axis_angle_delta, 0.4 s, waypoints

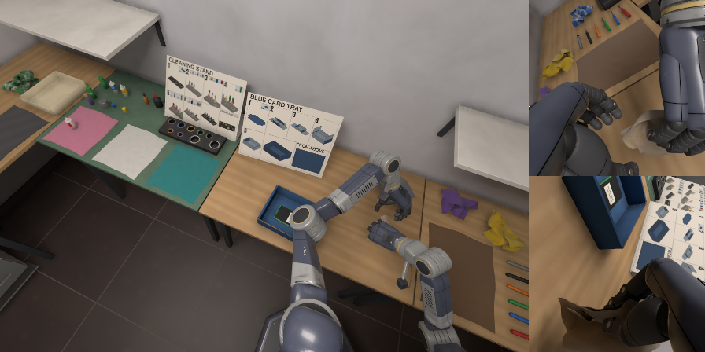R 486 12 133, 55 -12 -83, 11 99 -7, 0, tips 15 35 126, 22 49 125, 5 50 127, -13 47 121, -27 49 109. L 551 8 190, -13 1 -99, 1 100 0, 56, tips 15 -11 125, 21 -82 126, 4 -83 126, -13 -83 122, -28 -86 110. Base. Camera 61 334 1004, 48 15 -86, 37 -93 5

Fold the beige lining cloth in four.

right position: 0.0 0.0 -0.1; thumb: 0.2 2.5 -1.0; index: -0.3 -1.2 -0.5; middle: -0.1 -0.8 -0.4; ring: 0.0 0.0 0.1; little: -0.1 0.0 0.0
left position: 0.4 -0.9 -2.5; rotation: 0.16 0.70 0.69 10.0; gripper: 6.2; thumb: 0.0 0.3 0.0; index: 0.0 -0.3 0.0; middle: 0.0 -0.3 0.0; ring: 0.0 -0.3 0.0; little: 0.0 -0.2 0.0
base: 0.0 0.0 0.0
